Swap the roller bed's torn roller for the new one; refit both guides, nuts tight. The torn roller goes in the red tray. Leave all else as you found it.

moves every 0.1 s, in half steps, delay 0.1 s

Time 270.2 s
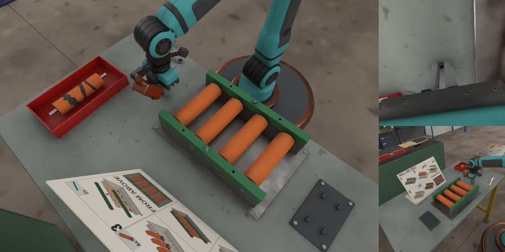C560 R478664377500600500573500431012

hold
R501478502
R501452502
R502418499500472500500
R503392496500432500500
R508378489500394500500
R514372478500376500500
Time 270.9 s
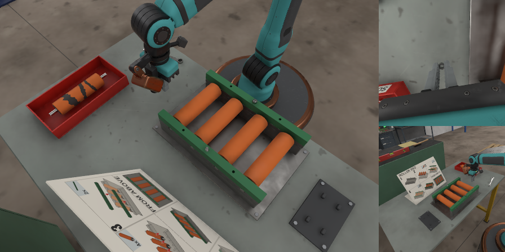C560 R478653377500600500582500442012

R526388454500368500500
R541414424500366500500
R554450400500366500500
R562476385500366500500
R566492379499366498500
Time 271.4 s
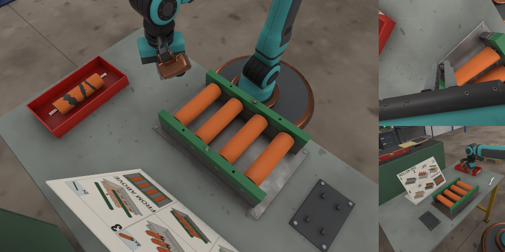C560 R484632366499600500594501533012

R567498378499364498500
R567500378499364498500
R567502378500364500500
R566500376500366500500
R565500377500366500500
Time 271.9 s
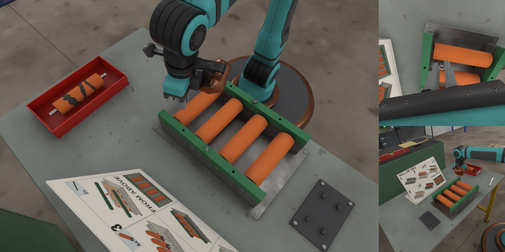C560 R497631341500600500524500597012

R562504385499372498500
R556512397499382498500
R542522426499406498500
R525530456500430500500
R512526483500458500500
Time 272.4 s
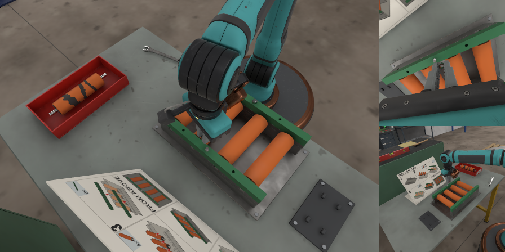C560 R510633317500600500438500579012

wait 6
R499496503
hold
hold
hold
R500504504
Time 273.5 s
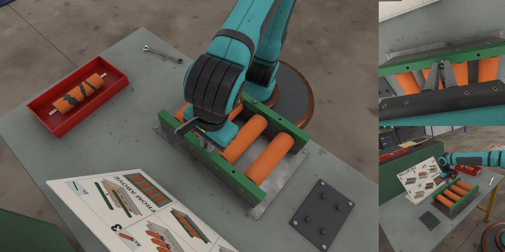C560 R511636315500600500425500566012

R500510504
R500516504
R501514502
R501510502
R501506502500506500500
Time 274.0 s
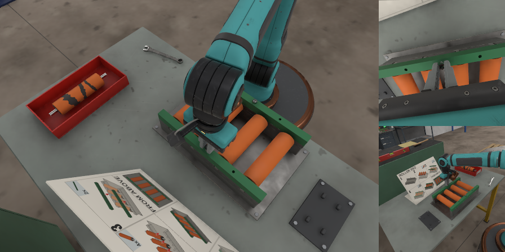C560 R511639315500600500425500566012

R500500504498544501500
R500498504500588500500
R500498504500622500500
R500498504500634500500
R500498504498638501500
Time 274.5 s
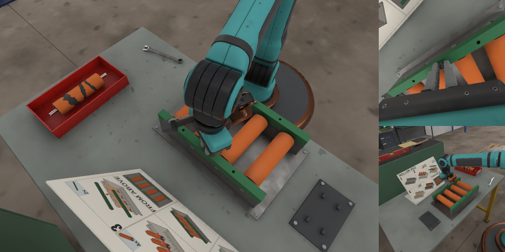C560 R511640315500600500465500594012

R500498504498638501500
R500498504500638500500
R500498504500638500500
R500498504500640500500
R500498504498640501500
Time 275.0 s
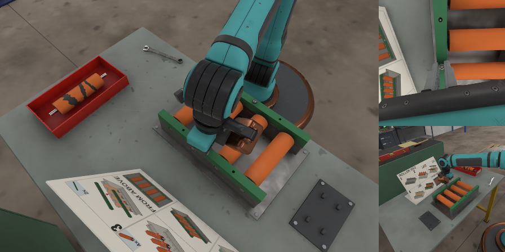C560 R511640315500600500561500579012

R502498504498638501500
R500498504498638501500
R500498504500638500500
R500498504500638500500
R500498504500638500500
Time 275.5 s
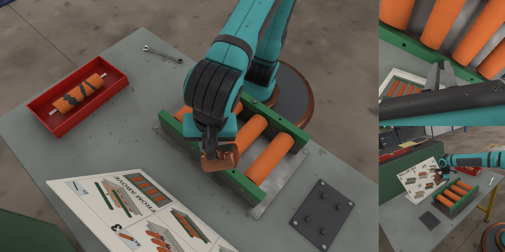C560 R511640315500600500599500490012

R500498504500638500500
R500498504500640500500
R500498504500640500500
R500498504500638500500
R500498504500638500500
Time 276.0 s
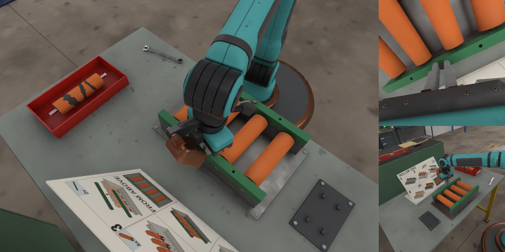C560 R511640315500600500544499410012

R500498504500638500500
R500498504502638499500
R500498504502638499500
R500498504502638499500
R500498504502640499500
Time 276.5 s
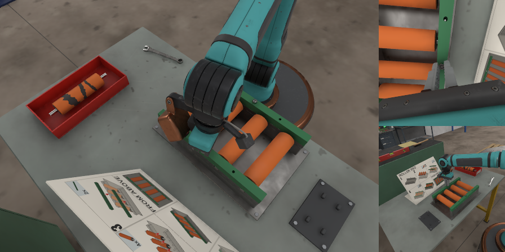C560 R511640315500600499447499415012

R500498504502640499500
R500498504502638499500
R500498504502638499500
R500498504502618499500
R500498504502576499500
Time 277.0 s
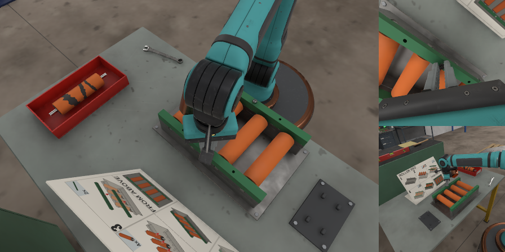C560 R511640315500600499400500500012

hold
hold
R500498504500502500500
hold
hold
hold
R501498502
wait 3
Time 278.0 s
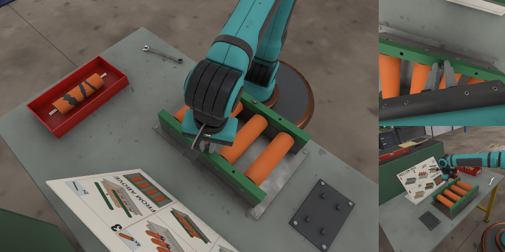C560 R511640315500600500403500523012

R500496504500454500510
R500496504500408500508
R500496504500370500500
R502498504500362500500
R501498502500360500500
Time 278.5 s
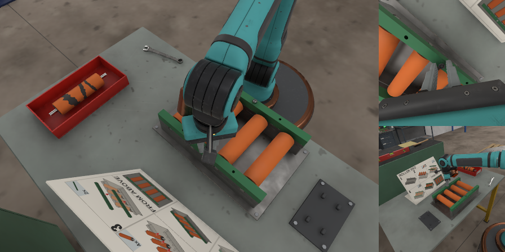C560 R511640315500600500404500472020

R501498502500360500500
R499496503500358500500
R500496504498358501500
R502496504498358501500
R502498504498360501500
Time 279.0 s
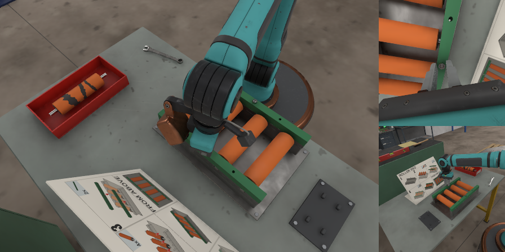C560 R511640315500600500475500403020

R501498502500360500500
R499498503500360500500
R499496503500358500500
R502496504498358501500
R502496504500360500500
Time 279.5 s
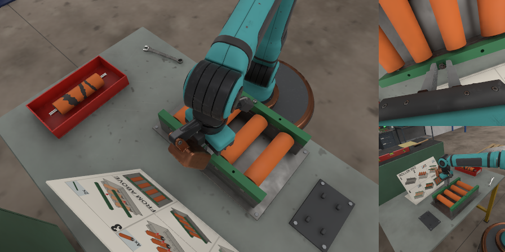C560 R511640315500600500571500430020

R501498502500360500500
R499498503500360500500
R499498503500358500500
R500496504500358500500
R501496502500360500500
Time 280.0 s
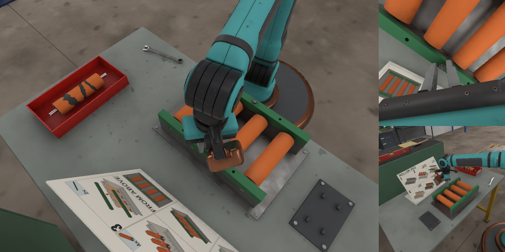C560 R511640315499600500597501525020

R501498502500360500500
R501498502500360500500
R501498502502358499500
R501496502502358499500
R501498502502362499500
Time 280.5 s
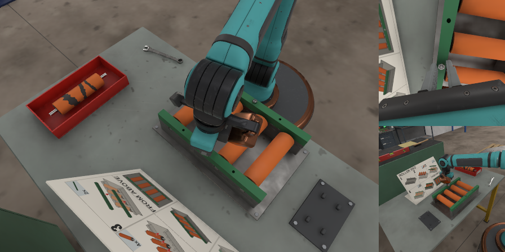C560 R511640315500600500527500596020

R501498502500398500500
R500498504500442500500
R499496503
hold
R501496502
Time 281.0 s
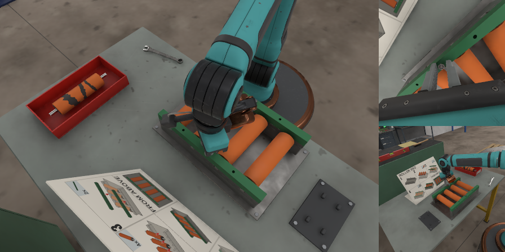C560 R511640315500600500471500596020

R502498504500504500480
R502498504500538500500
R501498502500582500500
R500498504500620500500
R500498504500638500500
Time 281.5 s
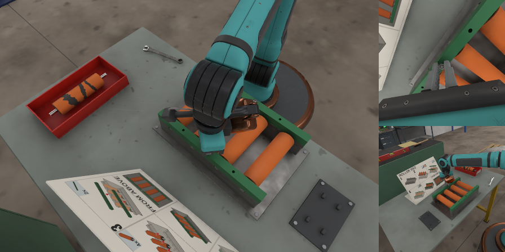C560 R511640315500600500498500600012

R500498504500642500500
R500498504500642500500
R500498504500640500500
R500498504500640500500
R500498504500640500500
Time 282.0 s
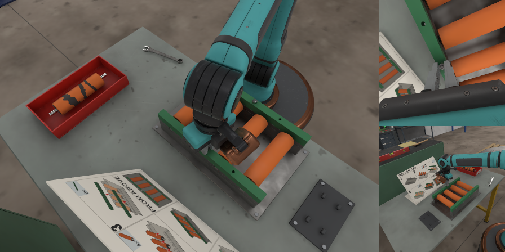C560 R511640315500600500585500553012

R500498504500642500500
R500498504500642500500
R500498504500642500500
R500498504500640500500
R500498504500640500500
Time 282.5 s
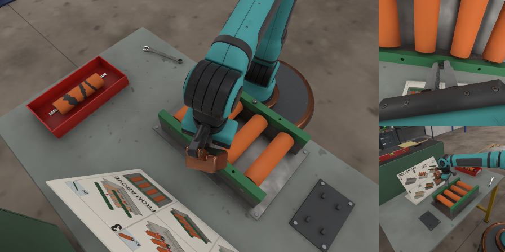C560 R511640315500600500589500454012

R500498504500640500500
R500498504500642500500
R500498504500642500500
R500498504500642500500
R500498504500640500500
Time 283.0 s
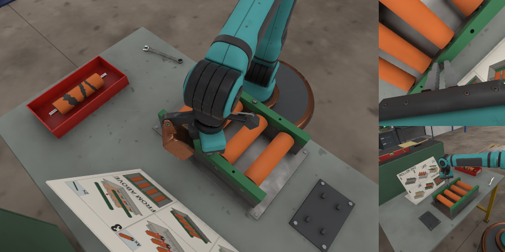C560 R511640315500600499505499400012

R500498504501640502500
R500498504502640499500
R500498504502642499500
R500498504502642499500
R500498504502642499500
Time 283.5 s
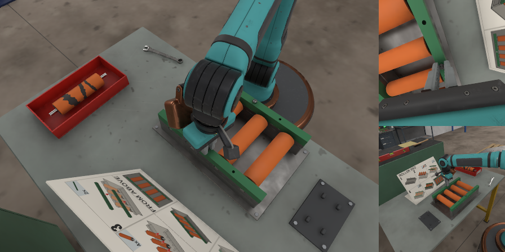C560 R511640315500600499417500445012

R500498504502640499500
R500498504502612499500
R500498504500568500500
hold
hold
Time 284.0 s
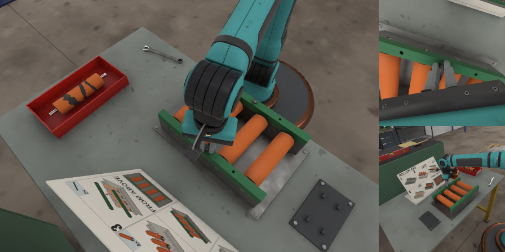C560 R511640315500600499403500522012

hold
R501498502500500500500
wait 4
R500498504500456500510
R500498504500414500508
R500498504500378500500
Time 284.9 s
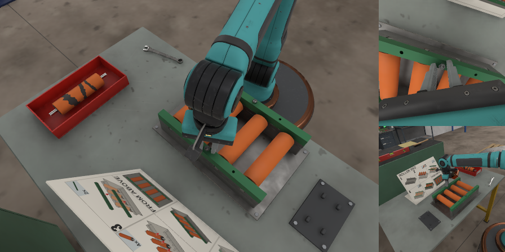C560 R511640315500600500401500513022

R502496504500366500500
R501496502500362500500
R501496502501360502500
R499498503500360500500
R502498504498358501500
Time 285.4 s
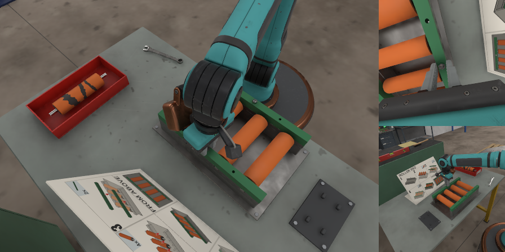C560 R511640315500600500435500424020

R500498504500358500500
R502496504498358501500
R501496502500360500500
R501496502500360500500
R499496503500360500500
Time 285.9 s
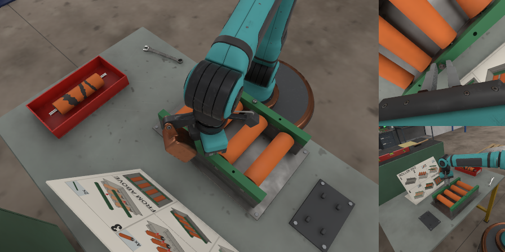C560 R511640315500600500532500405020

R499498503500358500500
R500498504499358498500
R502498504499358498500
R501496502499360498500
R501496502498360501500
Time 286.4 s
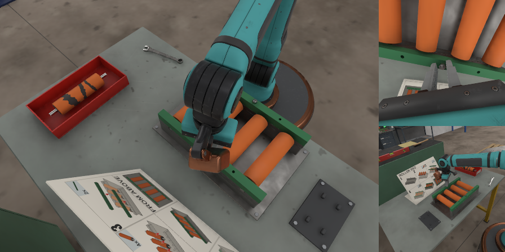C560 R511640315500600500598500480020

R501498502498360501500
R502498504500360500500
R499498503500360500500
R499496503500360500500
R499496503500358500500
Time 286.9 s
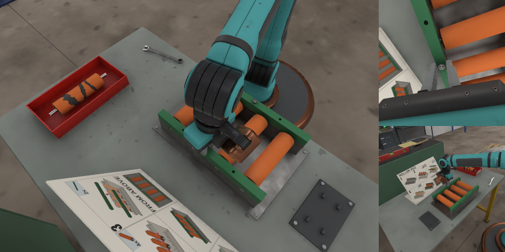C560 R511640315500600500567500574020

R501496502500358500500
R501498502500360500500
R501498502500388500500
R501498502500432500500
hold
